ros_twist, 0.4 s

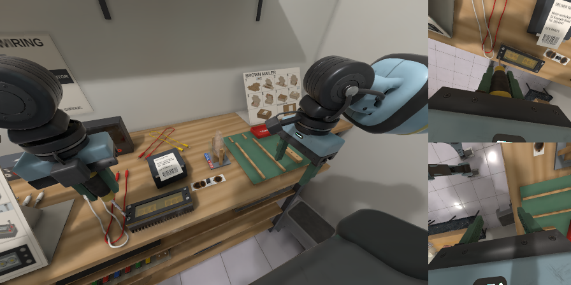R 350 -301 191, -1 0 -100, 100 0 -1, 75. L 438 126 201, 0 0 -100, 14 -99 0, 29. Base. Head -21 39. Camera 194 -31 470, 72 -28 -63, -36 -93 0

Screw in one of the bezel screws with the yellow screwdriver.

right_twist: {linear: {x: 0.000, y: 0.000, z: 0.000}, angular: {x: 0.00, y: 0.00, z: 0.00}}
right_gripper: {position: 0.075}
left_twist: {linear: {x: -0.001, y: 0.005, z: -0.001}, angular: {x: 0.01, y: 0.00, z: 2.23}}
left_gripper: {position: 0.000}
cmd_vel: {linear: {x: 0.000, y: 0.000}, angular: {z: 0.000}}
head: {pan: 0.00, tilt: 0.00}
